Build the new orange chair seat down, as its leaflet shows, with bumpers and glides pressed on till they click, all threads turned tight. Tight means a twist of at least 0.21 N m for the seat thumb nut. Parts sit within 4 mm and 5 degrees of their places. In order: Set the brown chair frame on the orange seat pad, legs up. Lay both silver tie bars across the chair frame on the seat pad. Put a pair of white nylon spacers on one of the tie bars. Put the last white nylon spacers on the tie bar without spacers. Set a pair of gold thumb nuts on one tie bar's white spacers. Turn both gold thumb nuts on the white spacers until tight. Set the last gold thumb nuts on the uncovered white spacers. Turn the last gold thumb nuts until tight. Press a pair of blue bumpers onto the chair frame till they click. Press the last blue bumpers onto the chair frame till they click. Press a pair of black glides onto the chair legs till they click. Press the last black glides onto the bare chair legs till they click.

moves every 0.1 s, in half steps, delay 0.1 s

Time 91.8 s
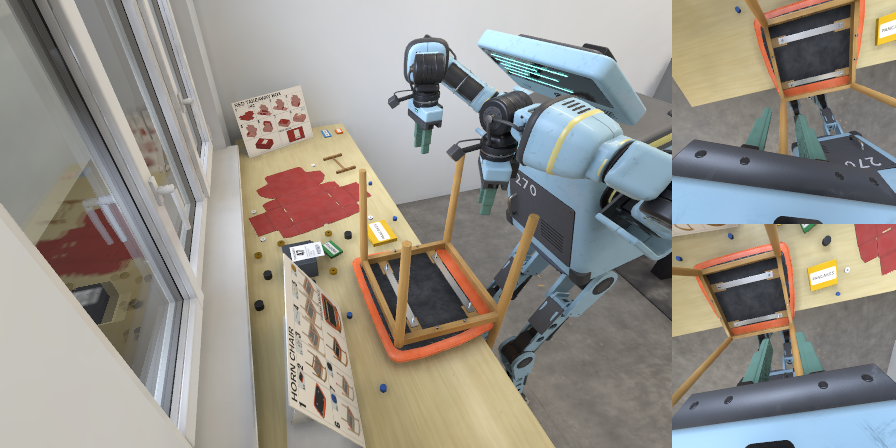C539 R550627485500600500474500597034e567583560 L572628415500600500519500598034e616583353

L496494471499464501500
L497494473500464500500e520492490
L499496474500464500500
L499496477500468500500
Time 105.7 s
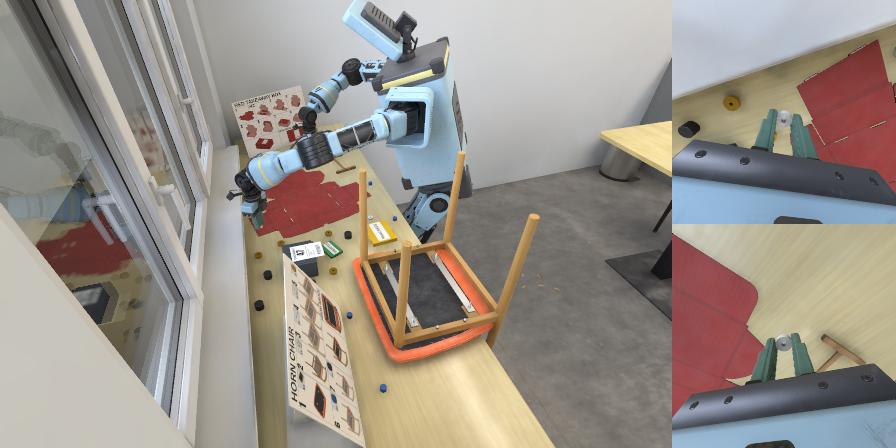C539 R453723674499600500530500595020e512634710 L408719529500600499529501596021e473633505

R500406500 L535408536
R500406500 L548418548500500500500
R500406500e511446509 L552422556e518458478
R501404499e512444508 L553424557e514458485
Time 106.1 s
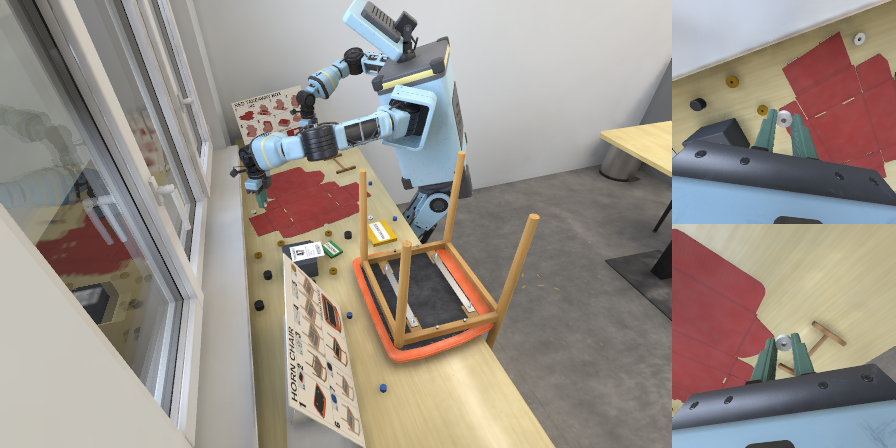C539 R453703674499600500530500595020e514623714 L416699538499600500529501596021e478623498

R503404497e514448507 L556424557e512464489
R509408498e515452508 L557424556e512470495
R514404498e521450508 L554422559e507466499
R526410499e525452513 L554426559e505464506
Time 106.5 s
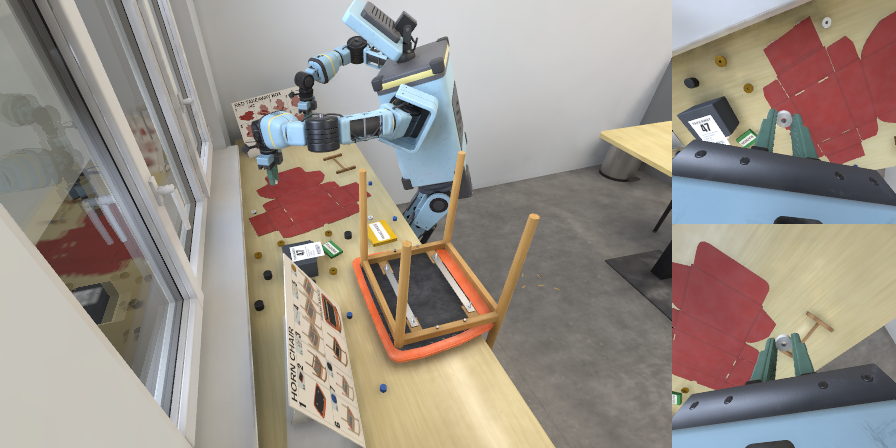C539 R454682674499600500530500595020e517611716 L429682550499600499529501596021e481614495

R531412496e529452515 L556424560501498499500
R541418495500498500500e534454518 L556424557
R549418495 L556422557
R556422494 L554422559
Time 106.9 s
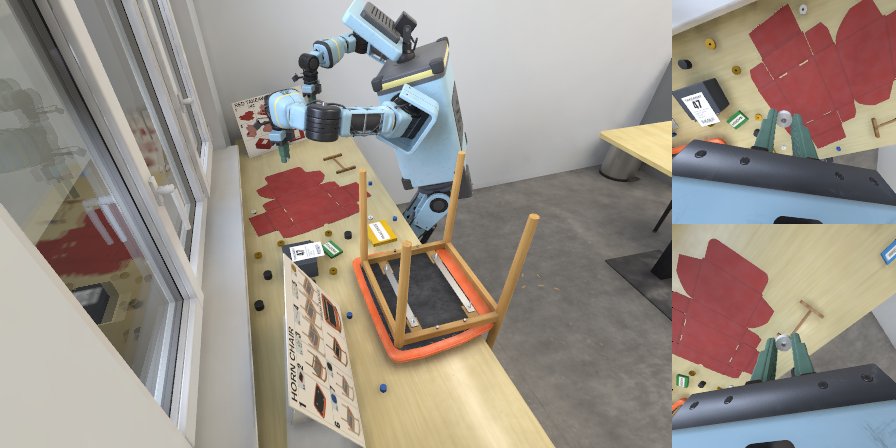C539 R462663673499600500529500596020e523601719 L441666563499600500528500596021e482607497

R561428494 L556426557
R561428494 L556424557
R561428494e542462514 L556424557e501450537
R563428493e543462510 L554424559e502446541
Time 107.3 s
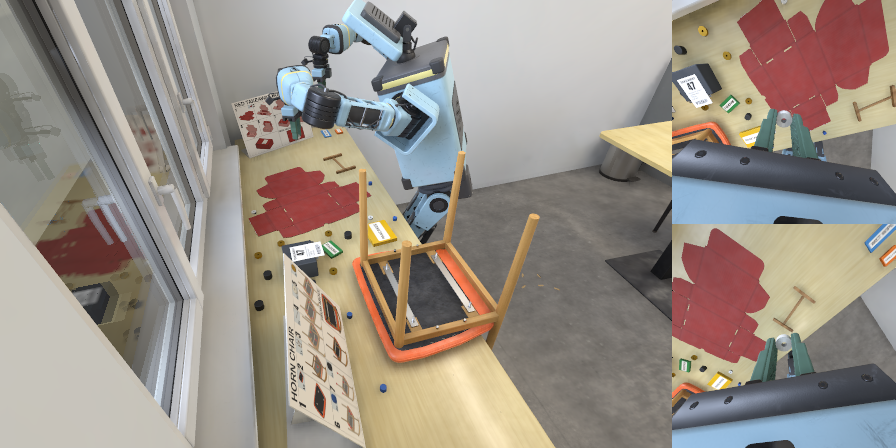C539 R475647672499600500529500596020e532593723 L453649575499600500529500596021e481598502

R563428493499498499500e543468510 L553424557e502450541
R557436495e538474509 L553428554e505454541
R550442496 L548432551
R537458497 L536450538
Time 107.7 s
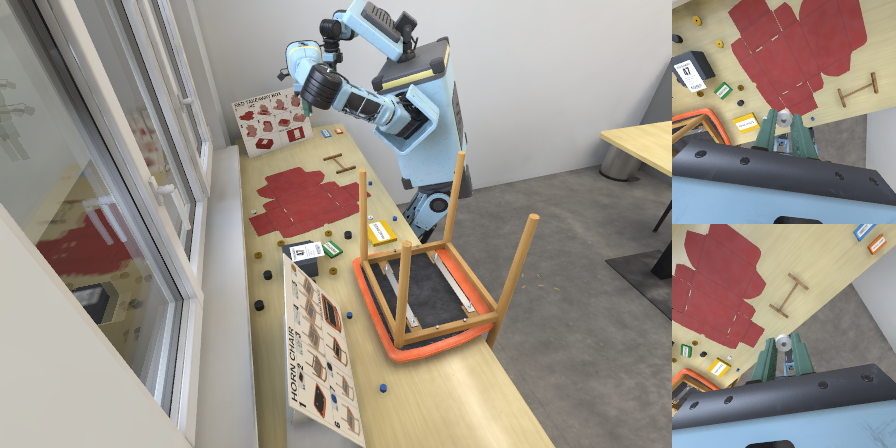C539 R488632671499600500529500596020e542585726 L465633587499600500528500596021e482587511

R524472497 L524468524
R510486496 L511484512
hold
hold
